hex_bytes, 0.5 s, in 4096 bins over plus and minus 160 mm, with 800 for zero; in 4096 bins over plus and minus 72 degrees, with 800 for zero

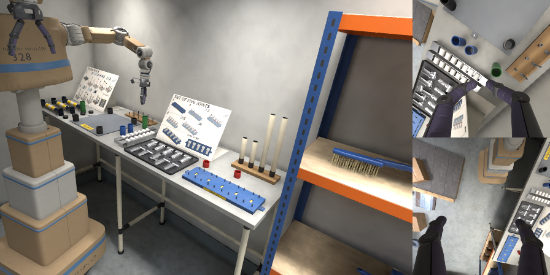R -585 138 946, 0 100 0, 39 0 92, 126, tips 0 -74 146, 0 74 147. L -356 483 1615, -2 98 -19, 1 19 98, 16, tips 0 17 146, 0 -16 146. Base. Camera 670, 4 39 92, 99 -10 0

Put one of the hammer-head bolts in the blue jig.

800800800800800800000800800800800800800B50D7D96572A795398DFB800800800800800800800800800
